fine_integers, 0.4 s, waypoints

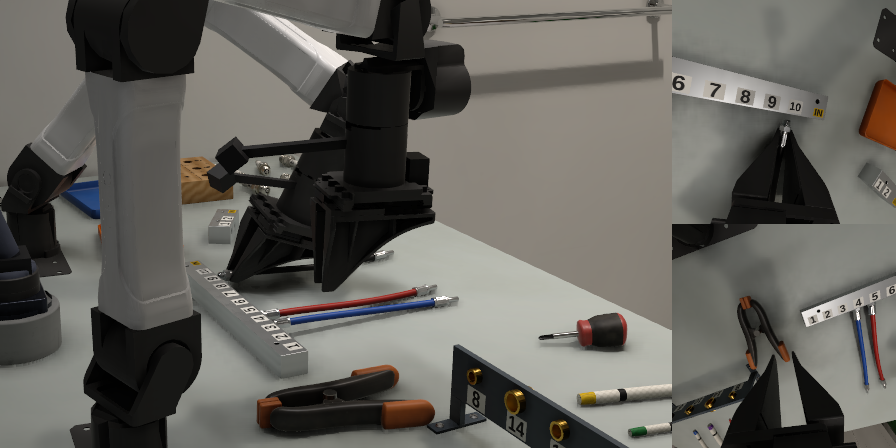R 266 -210 919, -2 0 -100, 7 100 0, 21. L 270 89 822, -40 16 -90, -10 97 22, 12. Camera -97 -1124 1278, 36 88 -30, 93 -37 2
26635,-20950,91942,-1162,-31192,0,2092,26953,8865,82217,1943,-27214,-2718,1193

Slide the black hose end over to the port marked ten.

26627,-20940,91931,-1136,-31178,3,2101,26716,9103,82377,1911,-27255,-2662,474
